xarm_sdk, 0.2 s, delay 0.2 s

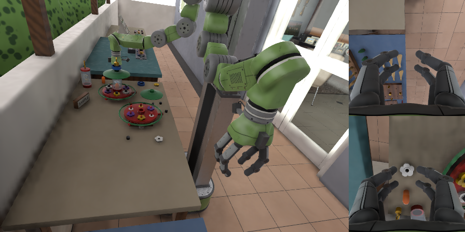R 492 -397 53, 0 0 -100, -19 98 0, 40, tips 19 -28 147, 18 28 146, -18 28 146, -18 -28 146. L 134 654 269, 0 0 -100, -100 3 0, 36, tips 18 26 146, 18 -26 146, -18 -26 146, -18 26 146. Base. Camera 390 944 611, -22 -81 -54, -97 18 13
right.set_servo_cartesian([492.0, -397.1, 52.7, -179.7, 0.2, -169.2])
right.set_gripper_position(271)
right.move_thumb(18.8, -28.0, 146.9)
right.move_index(18.4, 28.2, 146.1)
right.move_middle(-18.4, 28.1, 146.2)
right.move_ring(-18.4, -28.3, 146.2)
left.set_servo_cartesian([133.7, 654.3, 269.2, 179.9, -0.1, -91.8])
left.set_gripper_position(241)
left.move_thumb(18.4, 25.7, 146.4)
left.move_index(18.4, -25.9, 146.4)
left.move_middle(-18.4, -26.0, 146.4)
left.move_ring(-18.4, 25.9, 146.4)
base.move(0.0, 0.0, 0.0)

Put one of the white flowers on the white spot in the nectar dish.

right.set_servo_cartesian([491.3, -396.5, 48.7, -180.0, 0.2, -168.9])
right.set_gripper_position(275)
right.move_index(18.4, 29.2, 146.0)
right.move_middle(-18.4, 28.2, 146.1)
right.move_ring(-18.4, -28.4, 146.1)
left.set_servo_cartesian([133.7, 654.2, 269.3, 180.0, -0.1, -91.8])
left.set_gripper_position(243)
left.move_thumb(18.4, 25.8, 146.4)
left.move_index(18.4, -25.8, 146.6)
left.move_middle(-18.4, -25.8, 146.6)
left.move_ring(-18.4, 25.7, 146.5)
base.move(0.1, 0.0, 0.0)
